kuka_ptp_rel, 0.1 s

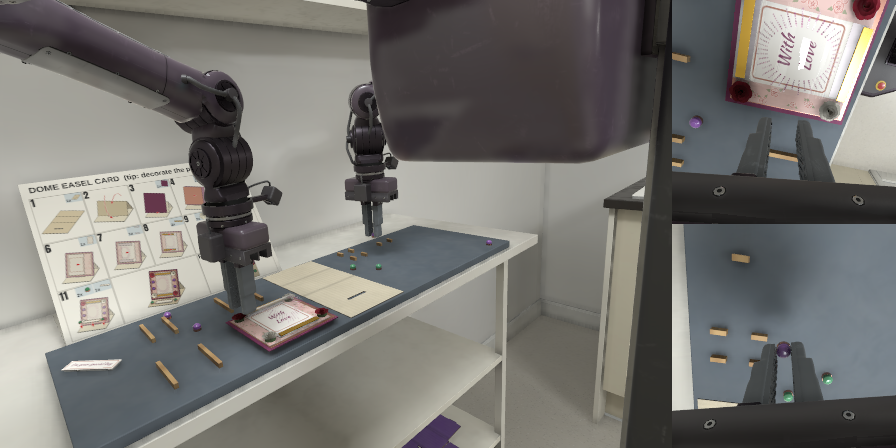R joints 99 42 -122 93 -63 5 37, 500 -243 979, 1 0 -100, -97 -23 -1, 12. L joints 90 41 -110 114 -71 -9 81, 392 147 979, 1 0 -100, -99 -15 -1, 21. Torso joints 862. Base. Camera -128 386 1221, 75 -62 -24, -65 -75 -8

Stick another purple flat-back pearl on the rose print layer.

R: PTP_REL {A1 -1.01, A2 -2.18, A3 1.74, A4 1.78, A5 -0.57, A6 -1.39, A7 4.57}
R: GRIP(9.2)
L: PTP_REL {A1 -0.24, A2 -0.93, A3 0.83, A4 -5.72, A5 -0.28, A6 1.75, A7 0.29}
